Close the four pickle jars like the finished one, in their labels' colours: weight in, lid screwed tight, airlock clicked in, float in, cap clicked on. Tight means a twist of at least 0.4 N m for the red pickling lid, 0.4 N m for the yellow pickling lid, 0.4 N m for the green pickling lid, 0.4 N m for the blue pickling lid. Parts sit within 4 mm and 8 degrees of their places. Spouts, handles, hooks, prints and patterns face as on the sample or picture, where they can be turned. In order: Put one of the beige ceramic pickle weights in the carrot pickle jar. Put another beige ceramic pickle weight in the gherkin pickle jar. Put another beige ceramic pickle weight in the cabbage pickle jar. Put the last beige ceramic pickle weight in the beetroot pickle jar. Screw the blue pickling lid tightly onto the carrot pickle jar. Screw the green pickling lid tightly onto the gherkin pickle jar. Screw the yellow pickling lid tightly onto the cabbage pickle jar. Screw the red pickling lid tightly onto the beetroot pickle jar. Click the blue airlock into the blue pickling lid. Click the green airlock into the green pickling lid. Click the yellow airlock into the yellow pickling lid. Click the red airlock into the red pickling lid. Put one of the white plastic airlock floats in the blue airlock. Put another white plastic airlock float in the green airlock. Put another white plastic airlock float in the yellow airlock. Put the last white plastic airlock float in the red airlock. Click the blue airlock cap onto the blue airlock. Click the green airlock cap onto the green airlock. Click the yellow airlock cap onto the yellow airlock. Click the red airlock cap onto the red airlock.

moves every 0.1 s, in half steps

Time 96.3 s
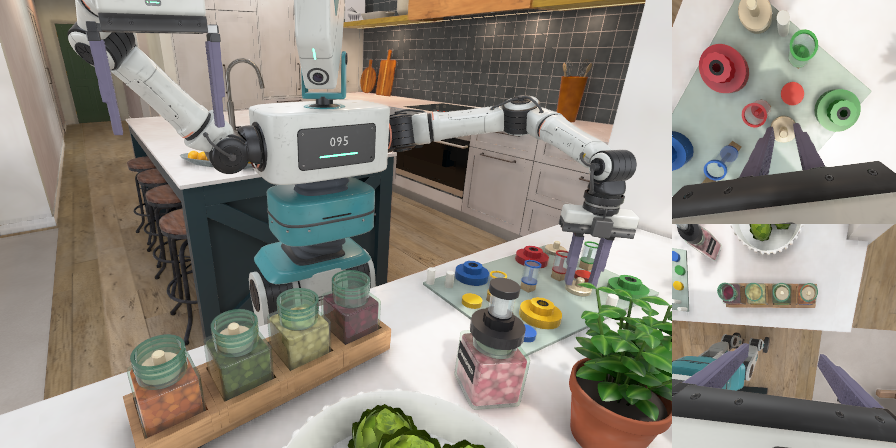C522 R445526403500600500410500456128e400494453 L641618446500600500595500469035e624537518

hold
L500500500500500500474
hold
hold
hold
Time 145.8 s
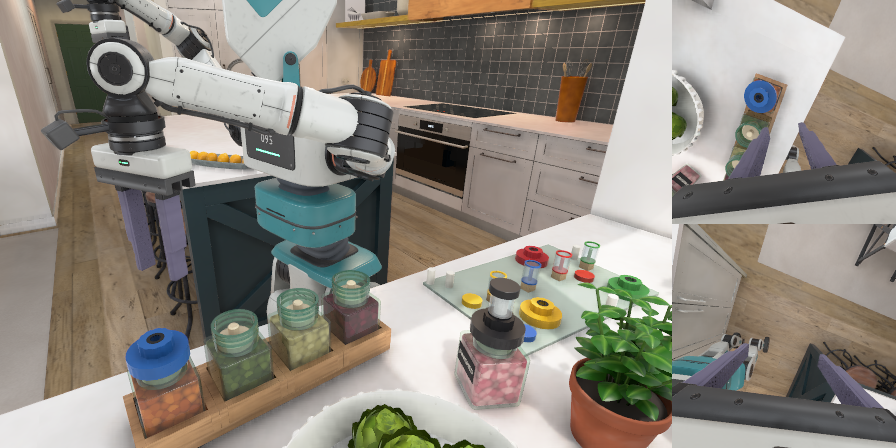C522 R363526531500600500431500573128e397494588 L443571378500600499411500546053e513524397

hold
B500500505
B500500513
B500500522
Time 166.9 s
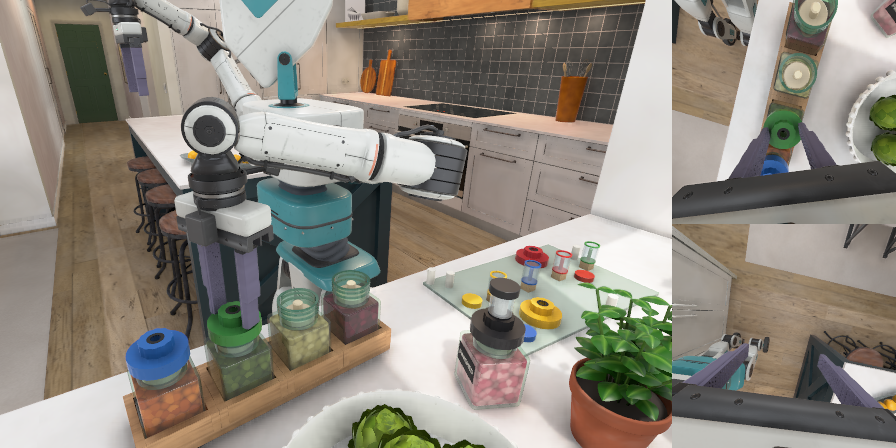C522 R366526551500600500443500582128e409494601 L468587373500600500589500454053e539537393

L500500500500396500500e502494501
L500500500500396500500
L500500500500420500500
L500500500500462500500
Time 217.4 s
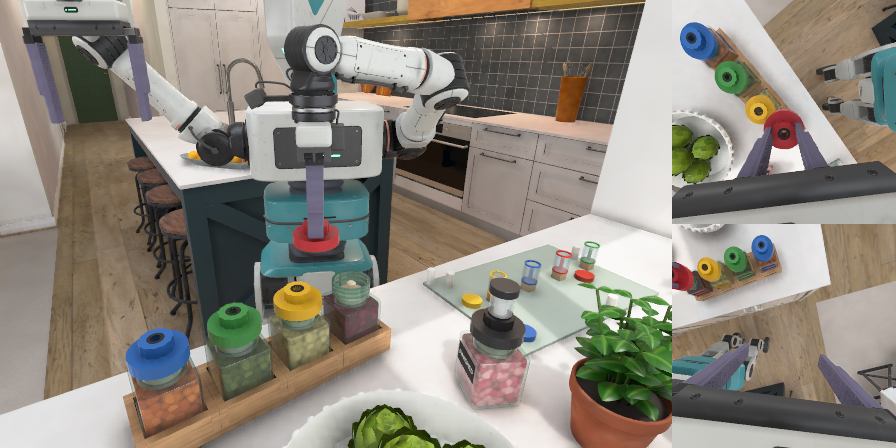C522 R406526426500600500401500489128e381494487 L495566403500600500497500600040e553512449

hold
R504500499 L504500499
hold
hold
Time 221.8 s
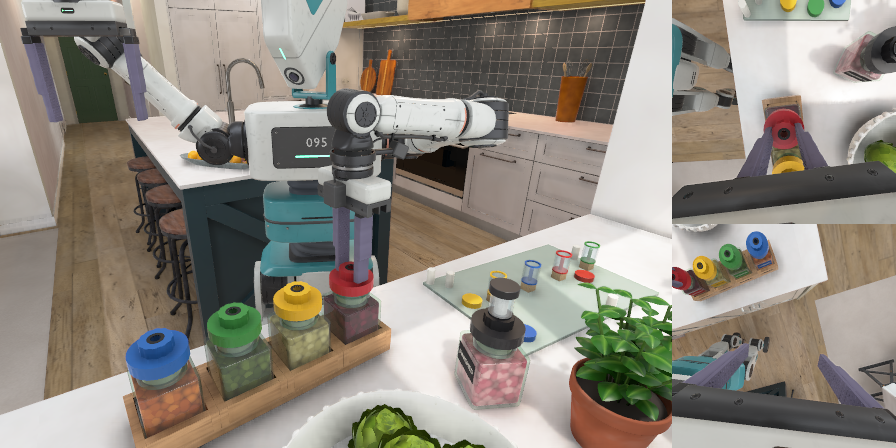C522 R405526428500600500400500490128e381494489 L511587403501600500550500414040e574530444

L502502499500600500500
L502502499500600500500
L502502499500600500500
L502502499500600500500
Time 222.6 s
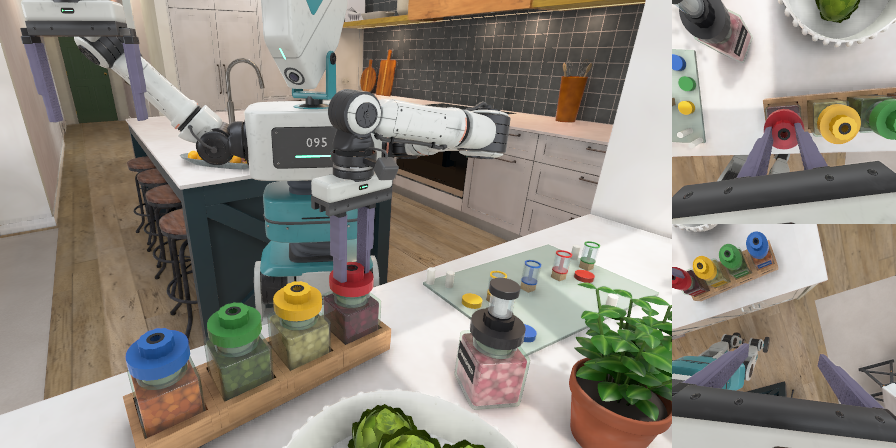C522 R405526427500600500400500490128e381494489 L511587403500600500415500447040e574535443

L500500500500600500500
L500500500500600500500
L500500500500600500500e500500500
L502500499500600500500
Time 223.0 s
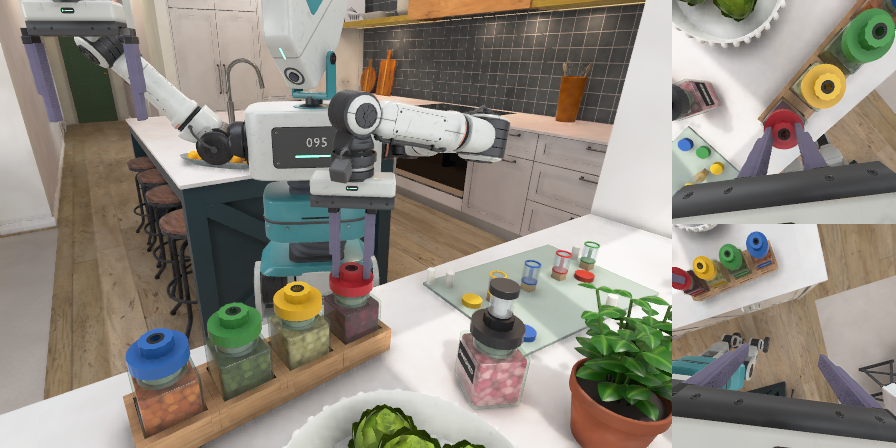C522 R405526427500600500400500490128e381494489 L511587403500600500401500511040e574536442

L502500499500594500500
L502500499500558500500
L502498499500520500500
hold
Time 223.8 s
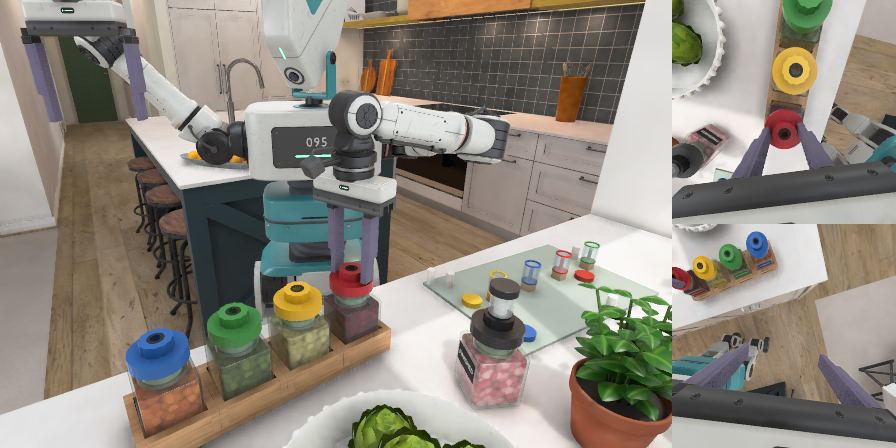C522 R405526428500600500400500490128e381494489 L512587403500600500421500561054e574537442

hold
L498500501500492500500
L498500501500456500500
L500500500500416500500
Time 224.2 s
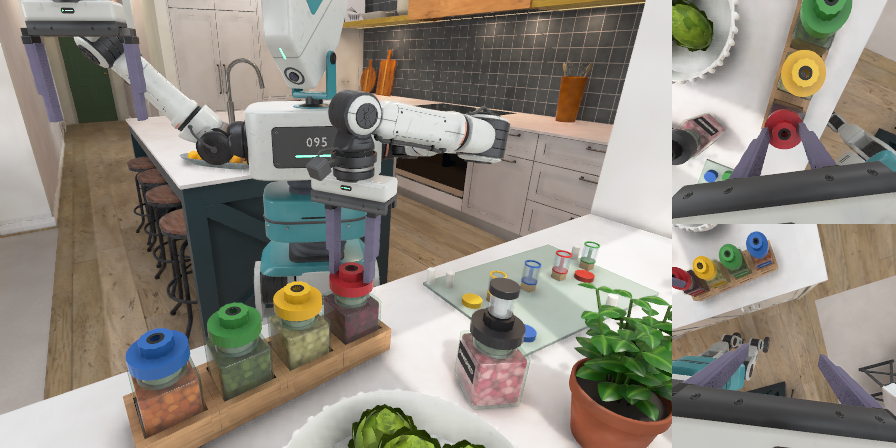C522 R405526427500600500400500490128e381494489 L511587403500600500413500549054e574537442

L501500502500398500500
L500498500500396500500
L500498500500396500500
L500500500500396500500
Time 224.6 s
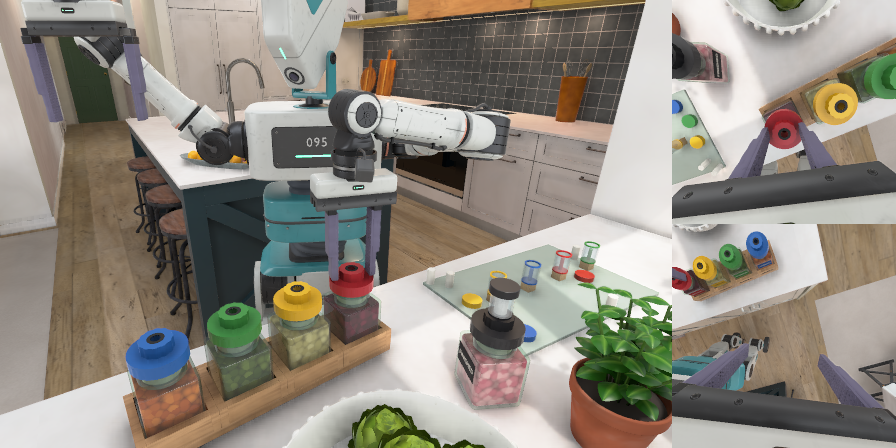C522 R405526428500600500400500490128e381494489 L512587403500600500404500473054e574535443

L500502500500396500500
L500500500500396500500e501486504
L500500500500396500500
L500500500500396500500
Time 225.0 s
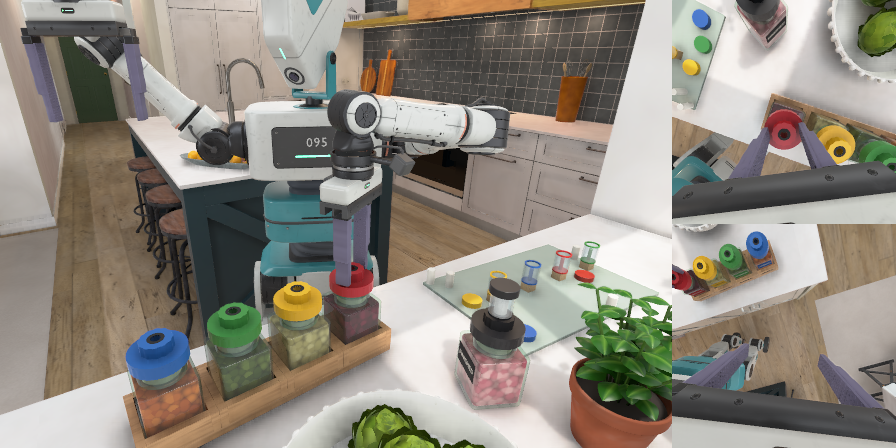C522 R405526428500600500400500490128e381494489 L512587403501600500461500408054e574533443

L498500501501396502500
L500500500501396502500
L502500499500396500500
L500498500500396500500
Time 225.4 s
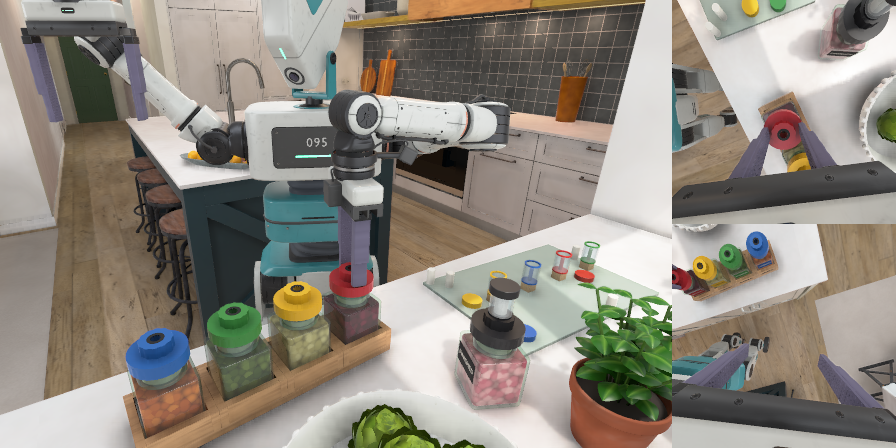C522 R405526427500600500400500490128e381494489 L512587403500600500538500408054e574531444

L498500501500396500500
L500500500500394500500
L500500500500396500500e497480505
L500500500500396500500
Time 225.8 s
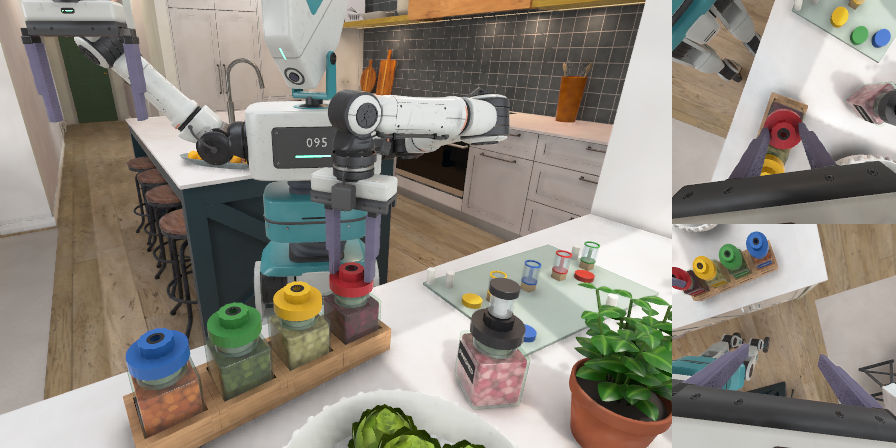C522 R405526427500600500400500490128e381494489 L512587403500600500593500463054e574528444

L500500500500396500500
L500500500500396500500
L500500500500396500500
L500500500502404499500
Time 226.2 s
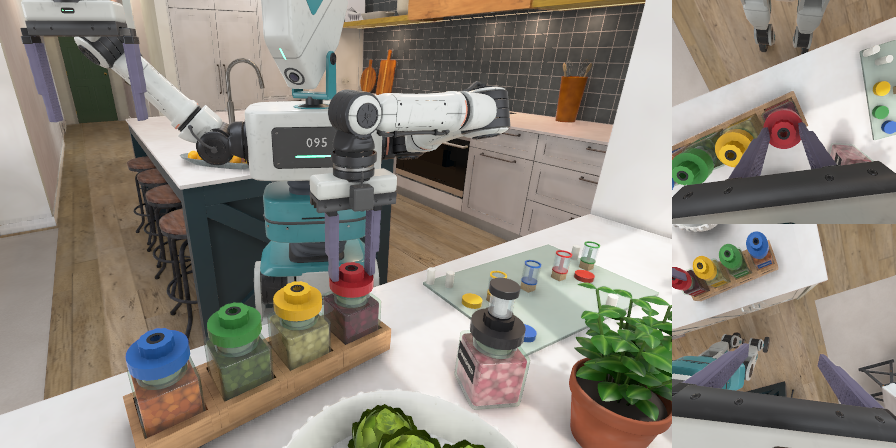C522 R405526427500600500400500490128e381494489 L512587403500600500592500540054e574525445

L500500500500440500500
L500500500500478500500
hold
L500500500500502500481
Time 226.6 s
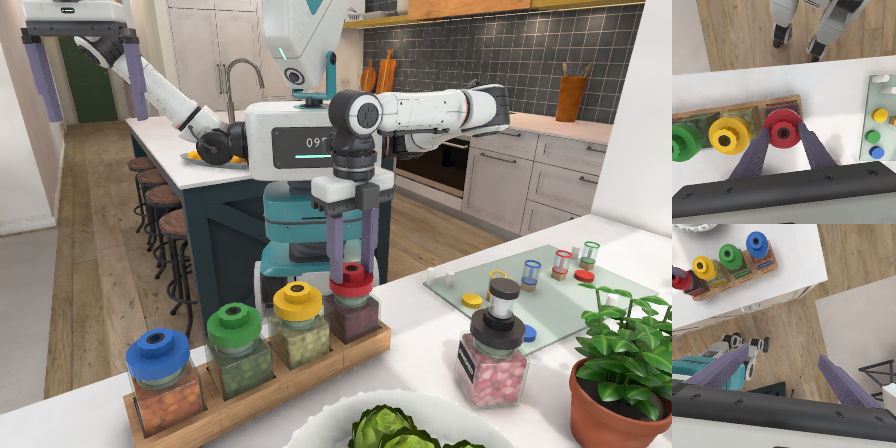C522 R405526428500600500400500490128e381494489 L512587403500600500583500556054e573525446

hold
hold
hold
L500500500500502500500
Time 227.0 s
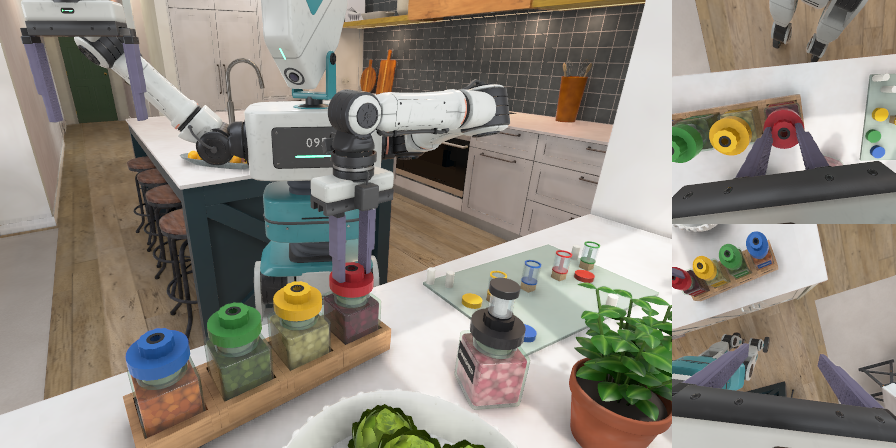C522 R405526427500600500400500490128e381494489 L512587403500600500583500555042e573525446

L500502500500516500500
L500506500500534500500
L500506500500564500490
L500506500500594500500
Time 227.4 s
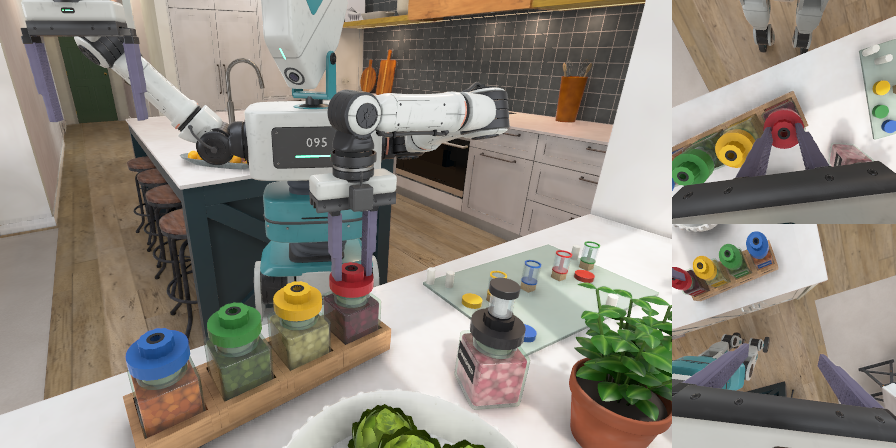C522 R405526428500600500400500490128e381494489 L511587403500600500595500531042e573526445

L500506500500606500500
L500506500500608500500
L500506500500608500500
L502506499500608500500
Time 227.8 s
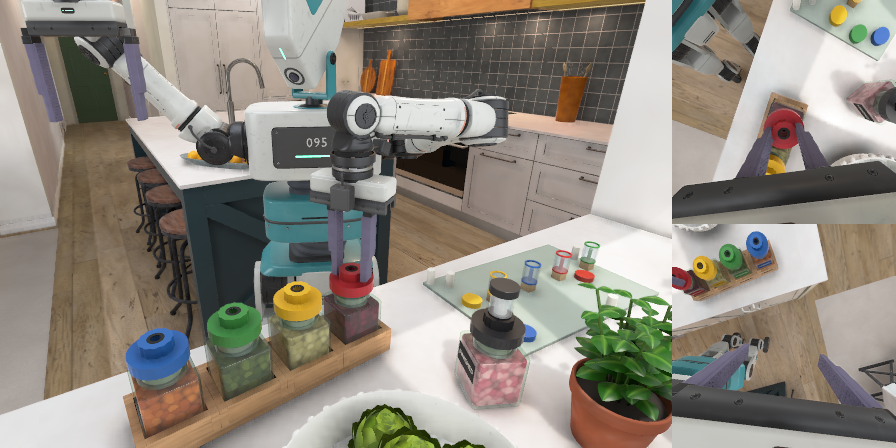C522 R405526428500600500400500490128e381494489 L511587403501600500588500453042e573529444

L502506499501608502500
L502504499500608500500
L502504499500608500500e504506501
L502504499501608502500
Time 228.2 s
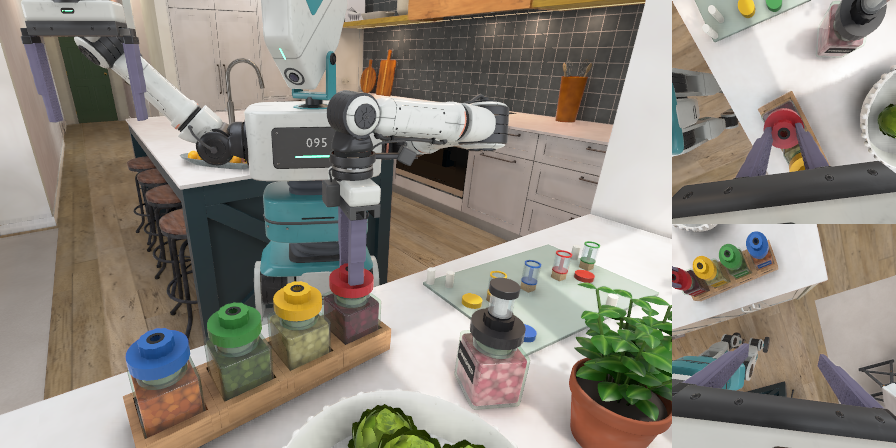C522 R405526428500600500400500490128e381494489 L511587403501600500516500401042e574531443

L502504499500608500500
L502504499500608500500
L502504499500608500500
L502504499500608500500
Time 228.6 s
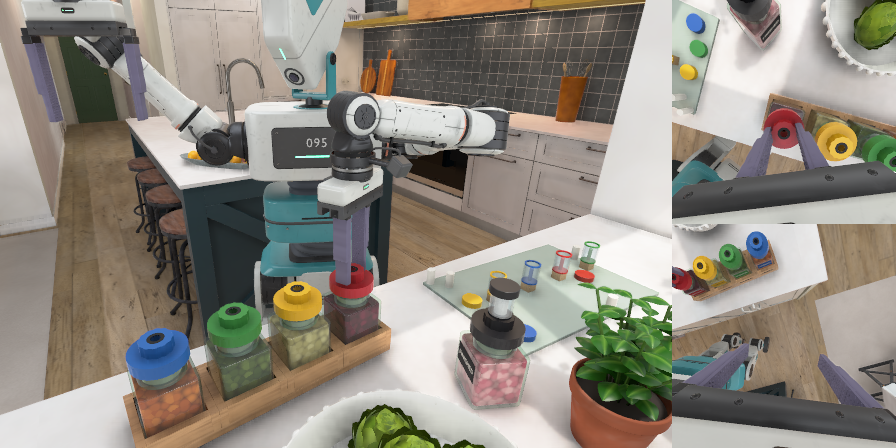C522 R405526428500600500400500490128e381494489 L511587403500600500438500421042e574534443

L502504499500608500500
L501502498500608500500
L501502498500608500500
L501502498500602500500
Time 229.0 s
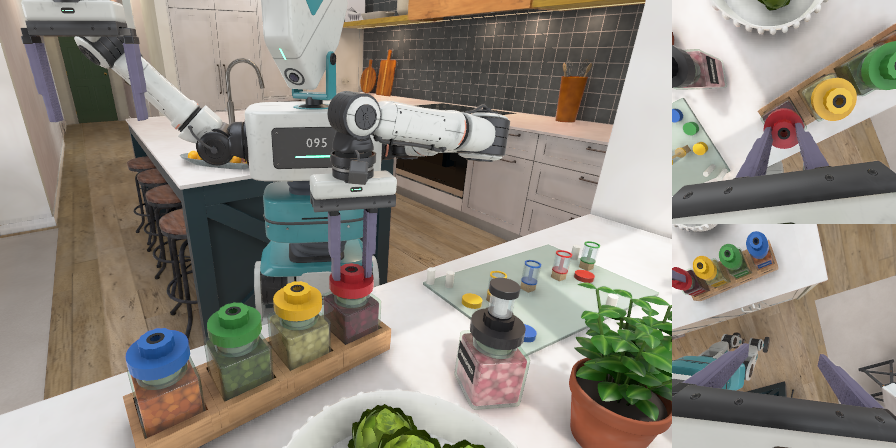C522 R405526428500600500400500490128e381494489 L511588403500600500400500491042e574536442

L501502498500582500500
L501502498500562500500
L501502498500546500500
L501502498500532500500
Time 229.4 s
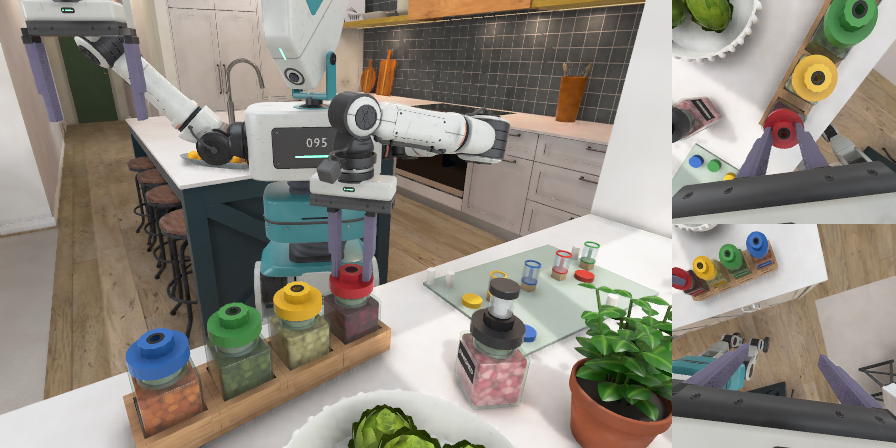C522 R405526428500600500400500490128e381494489 L511588403500600500405500533042e574537442

L501502498500518500500
hold
hold
L501502498500512500500
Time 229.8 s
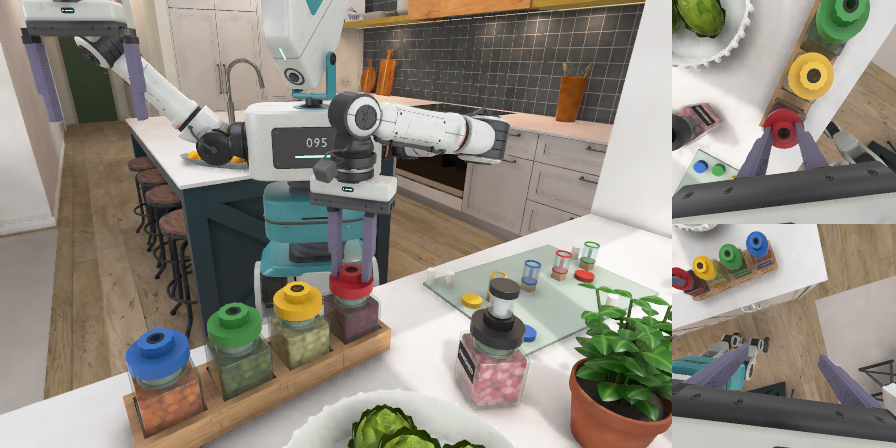C522 R405526428500600500400500490128e381494489 L511588403500600500407500537042e574537442

L501502498500520500500
L502502499500518500500
L502502499
hold
hold
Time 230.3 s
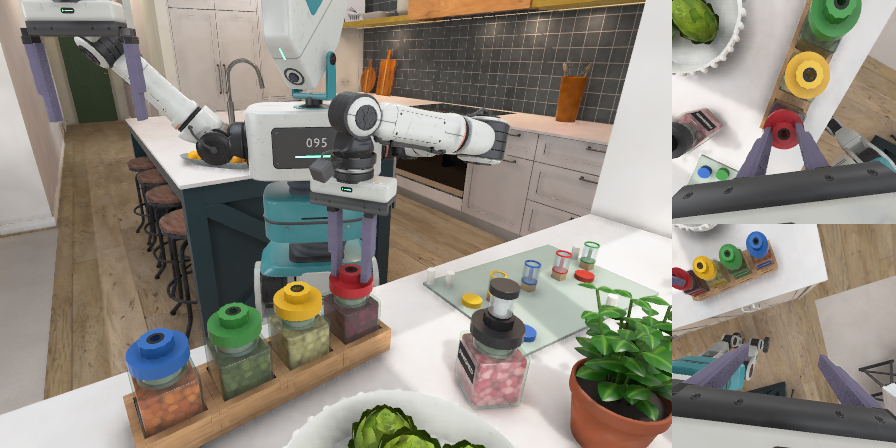C522 R405526428500600500400500490128e381494489 L511588403500600500410500543042e574538442

L502502499500508500512
hold
hold
hold
L501484502e499484502
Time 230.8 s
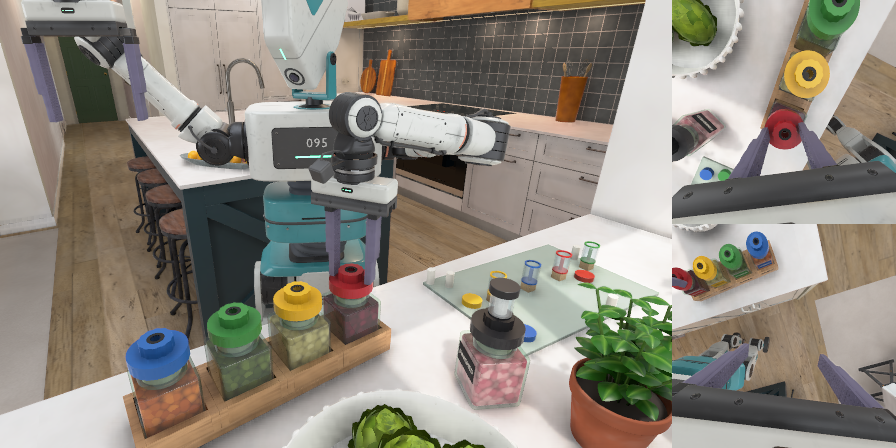C522 R405526427500600500400500490128e381494489 L512588403500600500411500545054e574538442

L501454502e493458506
L512434505e502444514
L531432515e520450522
L556456523500496500500e547462531
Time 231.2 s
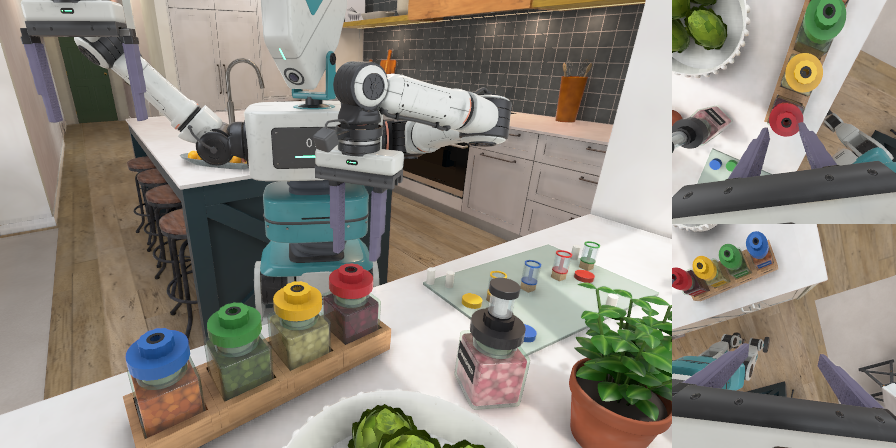C522 R405526428500600500400500490128e381494489 L515576405500600500411500546054e575528445

L579492533500488500500e576484538
L591518540500478500496e590504544
L596526541502468499500
L595526539502458499500
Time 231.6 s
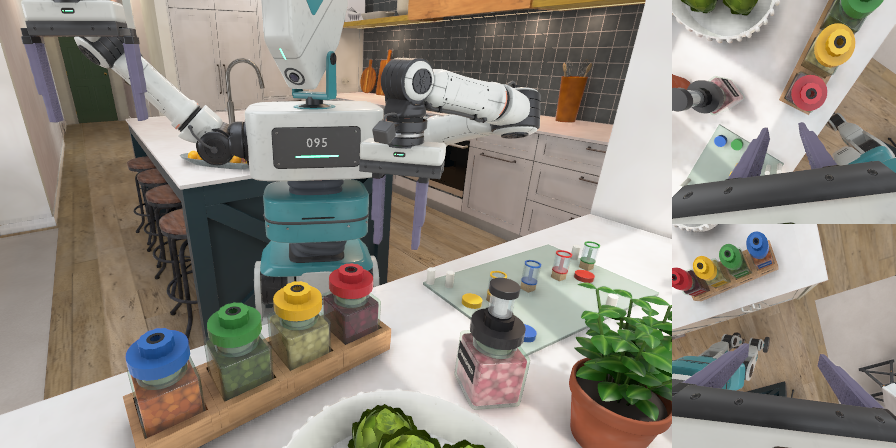C522 R405526428500600500400500490128e381494489 L534577413500600499405500531054e594527455

L593526540502450499500
L594526542502446499500
L594524542502444499500
L593524540502442499500
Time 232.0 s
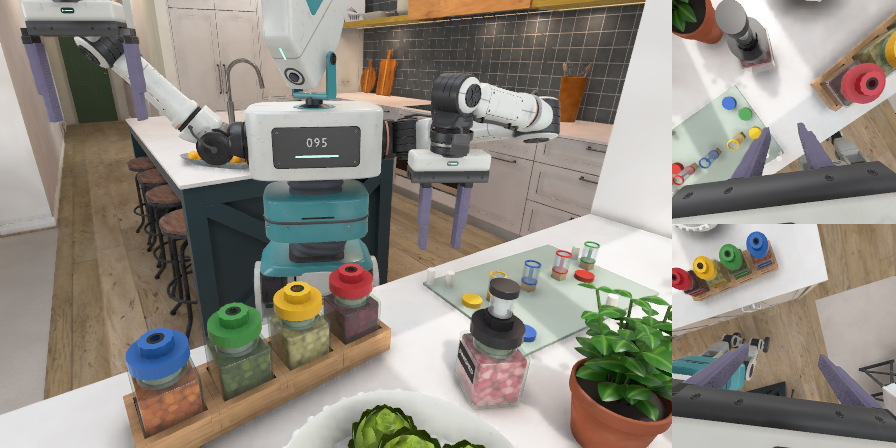C522 R405526428500600500400500490128e381494489 L555583421500600499400499491050e611533469

L593524540502440499500e556518578
L593526540502438499500
L593524540501440498500
L596526541501442498500
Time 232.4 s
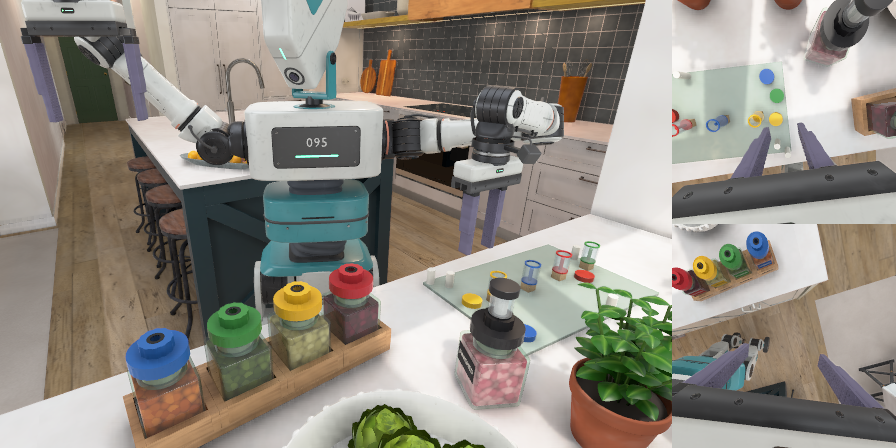C522 R405526428500600500400500490128e381494489 L576588430500600500415500447050e623538487

L593526540500444500500
L593524540500448500500
L594524542502454499500
L593524540501460498500
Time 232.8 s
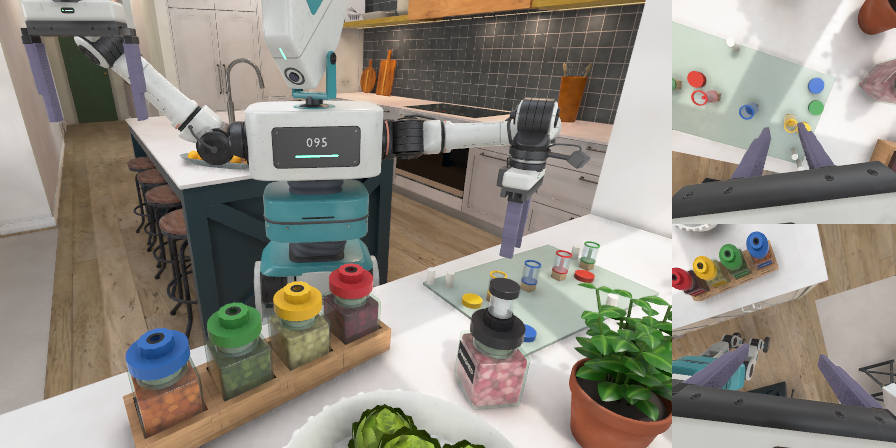C522 R405526428500600500400500490128e381494489 L597594439499600500443499418050e628545505

L591524538501468498500
L579520533500480500500
L560516525
L537510515
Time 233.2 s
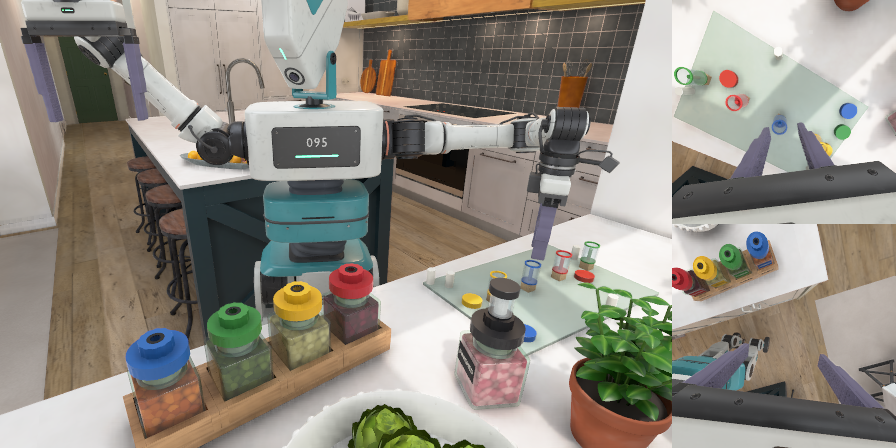C522 R405526428500600500400500490128e381494489 L613598445499600500458499409050e629549518

L514504507501500498500
hold
hold
hold
